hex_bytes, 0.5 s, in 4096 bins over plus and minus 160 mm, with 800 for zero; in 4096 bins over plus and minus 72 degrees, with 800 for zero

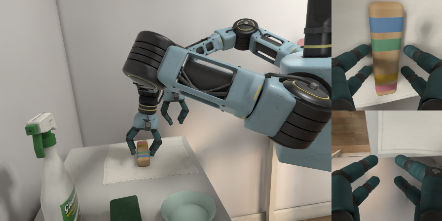R 13 326 927, 0 100 0, -99 0 -10, 23, tips 19 -20 131, 19 19 131, -19 19 131, -19 -19 131. L -106 370 771, -20 98 -3, -97 -20 -11, 47, tips 19 31 130, 19 -32 131, -19 -31 131, -19 31 130. Base. Camera 399, -2 29 96, 100 7 0

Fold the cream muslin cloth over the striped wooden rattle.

81480280C800800800CC780080080080080080080080080080080080091273A57983E80180093280080680C80080080080080080080080A80C800800800
